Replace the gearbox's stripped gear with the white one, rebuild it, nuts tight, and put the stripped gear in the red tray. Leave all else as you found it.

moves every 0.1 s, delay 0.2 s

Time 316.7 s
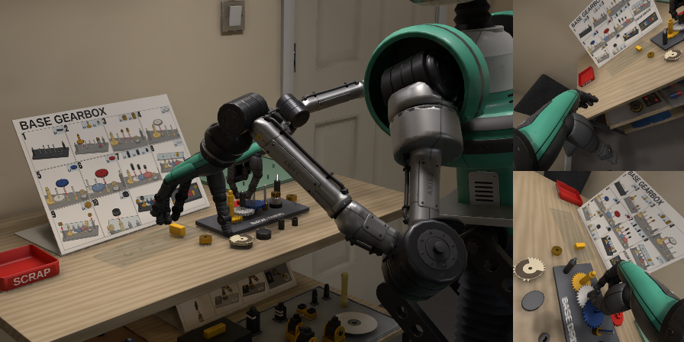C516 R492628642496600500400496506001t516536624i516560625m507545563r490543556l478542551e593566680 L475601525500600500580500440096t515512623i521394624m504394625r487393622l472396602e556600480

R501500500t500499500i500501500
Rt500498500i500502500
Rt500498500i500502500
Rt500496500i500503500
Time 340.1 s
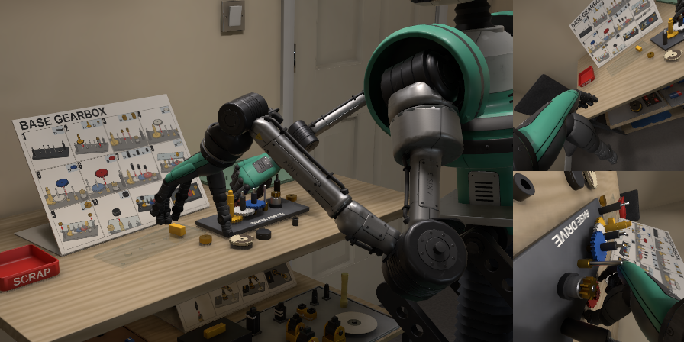C516 R492641671463581546422500438040t514509624i515584626m507543574r490540566l478539560e599561684 L475601525500600500580500440096t515512623i521394624m504394625r487393622l472396602e556600480

Ri500496500
Rt501503500i500495500
Rt501504500i500495500
Ri500494500
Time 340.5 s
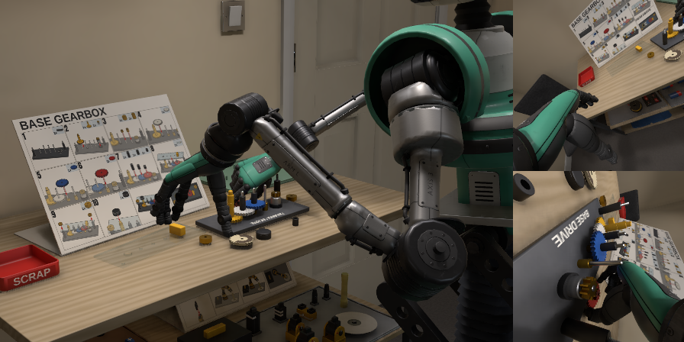C516 R492641671463581546422500438034t514513624i515579626m507543574r490540566l478539560e599561684 L475601525500600500580500440096t515512623i521394624m504394625r487393622l472396602e556600480

Rt500504500i500494500
Rt501500500i500498500
Rt501507499i501493498r500500499
Rt502514498i502487497m500500497r500500497l501500497
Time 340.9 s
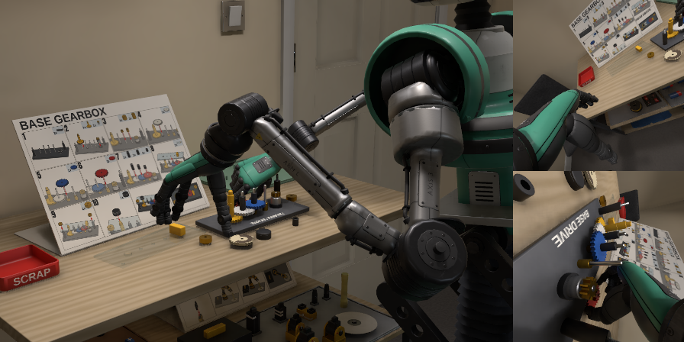C516 R492641671463581546422500438030t514514625i515575626m507543574r490540566l478539560e599561684 L475601525500600500580500440096t515512623i521394624m504394625r487393622l472396602e556600480

Rt501518497i502484496
R500499500t501512499i501490499m500500497r500500497
R501496500t501506500i500494500m500500497r500500497l501500497
R501491500t502504500i501495500m500500497l500501498
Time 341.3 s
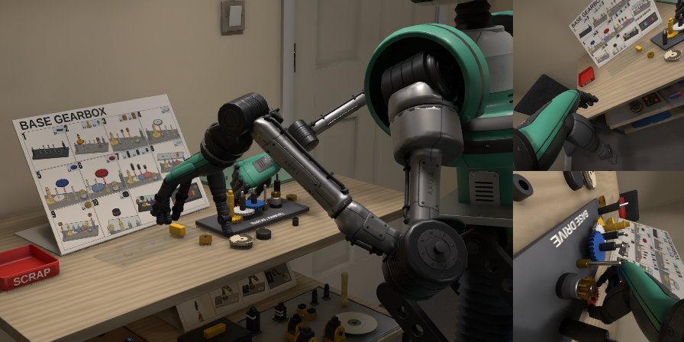C516 R492640671463581546422500438019t514522624i515568624m507543571r490540563l479539557e599561684 L475601525500600500580500440096t515512623i521394624m504394625r487393622l472396602e556600480

R500487500t501505499i501494499m500500497r500501498
R500487500t501508499i501492499m500500497r500501498l500501498
R500492500501500499500t500508498i500492498m500500497r500501497
Rt500500501i499501501m499500507r500500506l500499505
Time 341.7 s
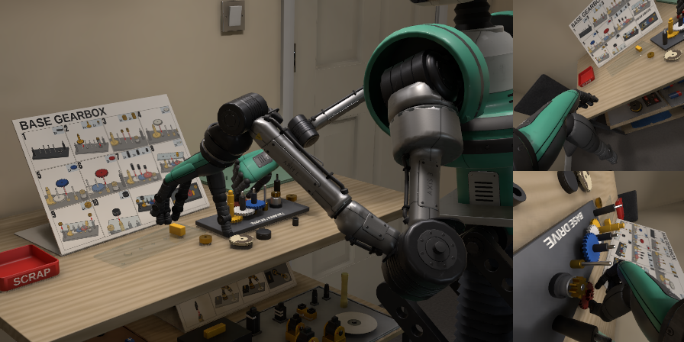C516 R492636671463581546422500438010t515527623i516562624m507543567r490541560l479540554e599558685 L475601525500600500580500440096t515512623i521394624m504394625r487393622l472396602e556600480

R500499500500500500500t499500502i499501502
hold
Rt500503501i500497501
Rt500506500i500495500
